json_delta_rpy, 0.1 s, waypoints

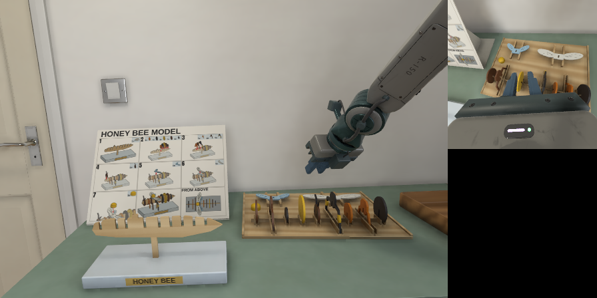R 733 31 165, 71 20 -67, 22 -97 -7, 22. Base. Camera 45 264 355, 98 0 -18, -1 -100 -4

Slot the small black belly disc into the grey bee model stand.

{"arm": {"position": {"x": 3.3, "y": 45.9, "z": -27.4}, "rotation": {"roll": -3.3, "pitch": 6.3, "yaw": -11.4}}, "base": {"forward": -0.1, "left": 0.0, "turn_left": 0.0}}
